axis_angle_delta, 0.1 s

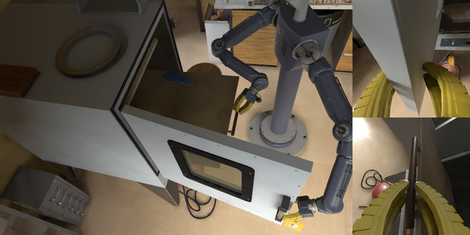R 472 258 1003, 79 45 -42, 58 -30 76, 9. L 458 879 987, 92 -21 -32, -22 -98 -1, 52. Camera 753 1187 2451, 6 -57 -82, -96 19 -20

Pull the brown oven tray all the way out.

right position: -1.5 1.0 -0.1; rotation: 0.79 0.61 0.00 1.1; gripper: 0.0
left position: 0.2 0.2 0.1; rotation: -0.21 0.16 0.97 3.0; gripper: 2.4
